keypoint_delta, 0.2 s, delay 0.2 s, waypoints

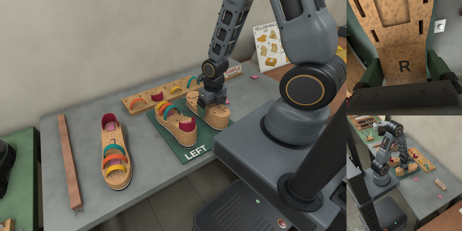R 131 493 598, 0 100 -1, 87 0 50, 87. Base. Camera 555, -3 66 75, 100 5 0

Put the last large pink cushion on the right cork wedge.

R501478501499500499499500499 B500500500
